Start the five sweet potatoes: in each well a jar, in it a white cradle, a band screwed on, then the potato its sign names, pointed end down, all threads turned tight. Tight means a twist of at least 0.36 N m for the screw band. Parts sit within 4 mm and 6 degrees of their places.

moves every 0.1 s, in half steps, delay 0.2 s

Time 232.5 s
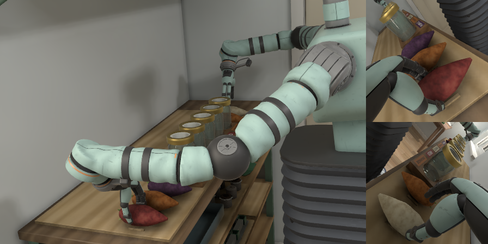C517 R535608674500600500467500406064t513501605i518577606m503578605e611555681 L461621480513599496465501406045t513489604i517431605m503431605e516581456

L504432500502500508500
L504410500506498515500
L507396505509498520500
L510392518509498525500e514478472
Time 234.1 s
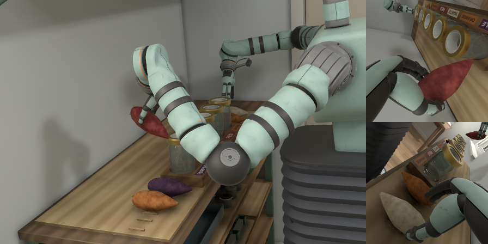C517 R535608674500600500467500406064t513501605i518577606m503578605e611555681 L469576531449585515472500404045t513489604i518431605m503431605e515589466

L545484601509498529500e495532580
L551484598509498529500e501530581
L558482594509498529500e505526581
L565482590508498527500e510522581
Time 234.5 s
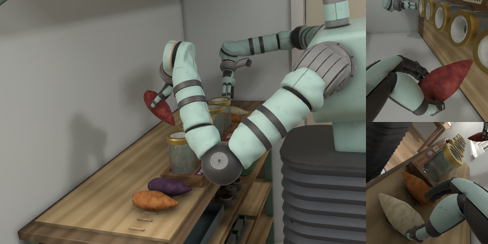C517 R535608674500600500467500406064t513501605i518577606m503578605e611555681 L477572554432571518474500403045t513489604i518431605m503431605e514595483

L569484586508498527500t500483498m500505500e514520581
L571484585509498529500e519516581
L571482585507498530500e518510579
L570482583506498528500
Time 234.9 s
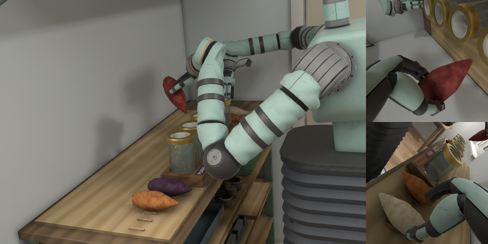C517 R535608674500600500467500406064t513501605i518577606m503578605e611555681 L490569574418553520477500403045t513489604i518431605m503431605e517600501

L568486584508498527500e505486563
L567492582507498530500e481462549
L561508576506498528500e479458541
L553524565506498524500e497476536
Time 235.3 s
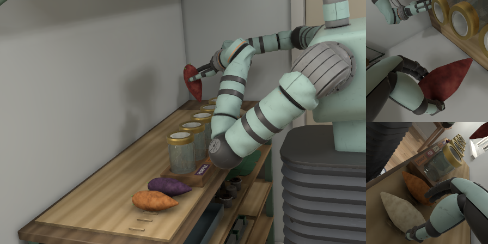C517 R535608674500600500467500406064t513501605i518577606m503578605e611555681 L505565594408533520479500402045t513489605i518431605m503431606e518596516

L534532541503498519500e502494517
L516534517502500512500
L505520502501500506500
L501506497501500502500
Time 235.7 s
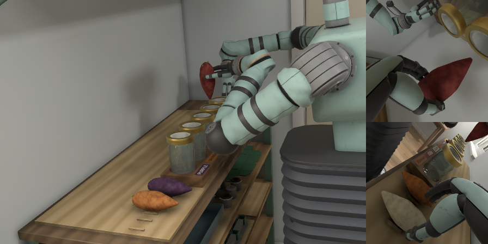C517 R535608674500600500467500406064t513501605i518577606m503578605e610555681 L515571606403516518481500402045t513489605i518431605m503431606e518594520

hold
hold
L501496497
hold
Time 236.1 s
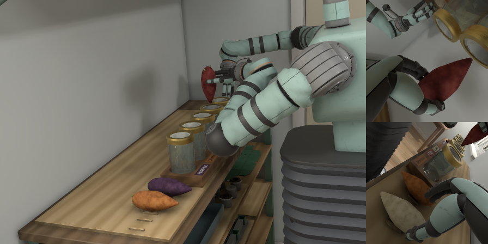C517 R535608674500600500467500406064t513501605i518577606m503578605e611555681 L515573606403514519481500402045t513489605i518431605m503431606e518594520

L500496496
L499494494
hold
hold
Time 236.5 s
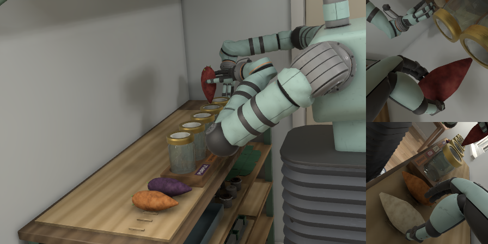C517 R535608674500600500467500406064t513501605i518577606m503578605e611555681 L515572606403514519481500402045t513489605i518431605m503431606e518594520

hold
hold
hold
hold
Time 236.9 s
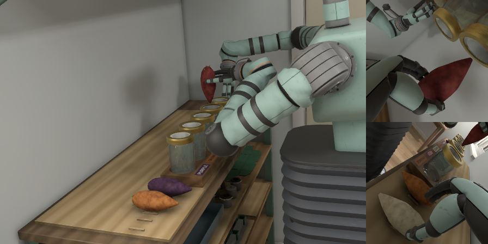C517 R535608674500600500467500406064t513501605i518577606m503578605e611555681 L515572606403514519481500402045t513489605i518431605m503431606e518594520

hold
hold
hold
hold
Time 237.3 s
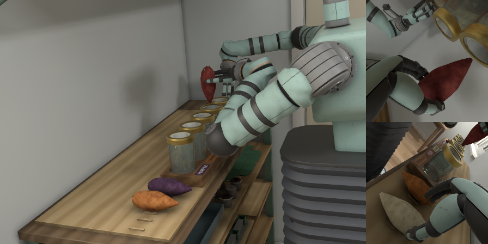C517 R535608674500600500467500406064t513501605i518577606m503578605e611555681 L515572606403514519481500402045t513489605i518431605m503431606e518594520

hold
hold
hold
hold
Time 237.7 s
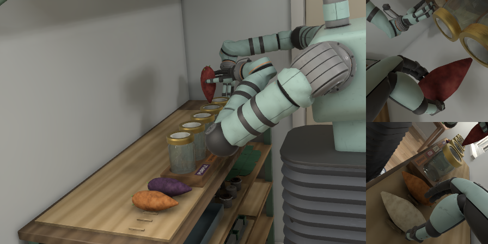C517 R535608674500600500467500406064t513501605i518577606m503578605e611555681 L515572606403514519481500402045t513489605i518431605m503431606e518594520

hold
hold
hold
hold
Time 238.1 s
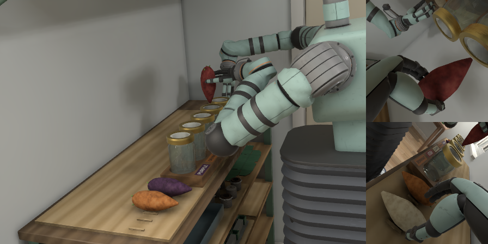C517 R535608674500600500467500406064t513501605i518577606m503578605e611555681 L515572606403514519481500402045t513489605i518431605m503431606e518594520

hold
hold
hold
hold
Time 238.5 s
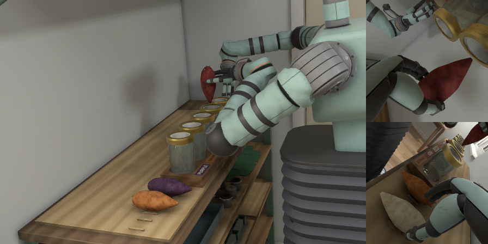C517 R535608674500600500467500406064t513501605i518577606m503578605e611555681 L515572606403514519481500402045t513489605i518431605m503431606e518594520

hold
hold
hold
hold
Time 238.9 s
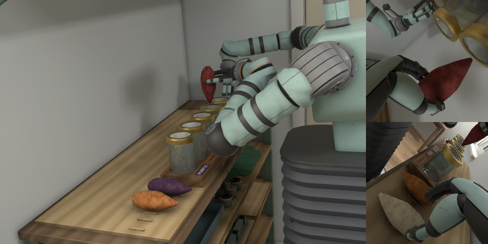C517 R535608674500600500467500406064t513501605i518577606m503578605e611555681 L515572606403514519481500402045t513489605i518431605m503431606e518594520

hold
hold
hold
hold
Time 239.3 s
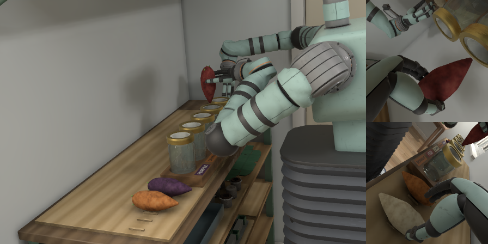C517 R535608674500600500467500406064t513501605i518577606m503578605e611555681 L515572606403514519481500402045t513489605i518431605m503431606e518594520

hold
hold
hold
R498508496500502500500 L504498500t499483497
